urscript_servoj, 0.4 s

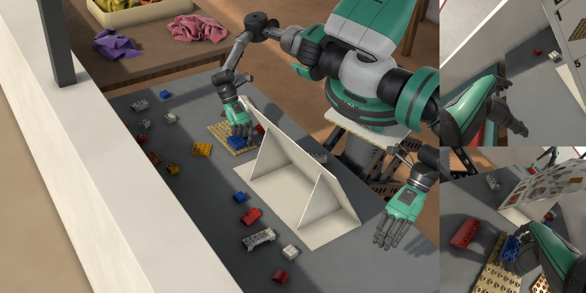R joints 123 103 -120 128 -68 62 119, 357 -283 31, -1 1 -100, 21 98 1, 36, tips 16 14 124, 16 85 125, 6 45 63, -10 43 56, -22 42 51. L joints 13 64 22 127 62 -88 24, 473 364 147, 0 1 -100, -100 0 0, 96, tips 15 12 123, 21 -106 124, 4 -106 125, -13 -107 122, -28 -104 102. Torso joints 150. Base. Camera 1455 725 1189, -54 -56 -63, -72 70 0
servoj([2.1516, 1.7958, -2.1020, 2.2326, -1.1801, 1.0836, 2.0685]) # right
rq_move(158) # right
set_thumb([0.016, 0.014, 0.124]) # right
set_index([0.016, 0.085, 0.125]) # right
set_middle([0.006, 0.045, 0.063]) # right
set_ring([-0.010, 0.043, 0.056]) # right
set_little([-0.022, 0.042, 0.051]) # right
servoj([0.2250, 1.1089, 0.3923, 2.2243, 1.0815, -1.5371, 0.4185]) # left
rq_move(0) # left
set_thumb([0.015, 0.012, 0.123]) # left
set_index([0.021, -0.106, 0.124]) # left
set_middle([0.004, -0.106, 0.125]) # left
set_ring([-0.013, -0.107, 0.122]) # left
set_little([-0.028, -0.104, 0.102]) # left
set_torso([0.150])
set_base([0.000, 0.000, 0.0000])

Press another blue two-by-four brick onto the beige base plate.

servoj([2.1437, 1.7830, -2.1070, 2.2336, -1.1849, 1.0649, 2.0735]) # right
rq_move(198) # right
set_thumb([0.020, 0.059, 0.109]) # right
set_index([0.021, 0.034, 0.108]) # right
set_middle([0.007, 0.045, 0.063]) # right
set_ring([-0.010, 0.042, 0.057]) # right
set_little([-0.021, 0.042, 0.051]) # right
set_base([0.000, 0.000, 0.0001])
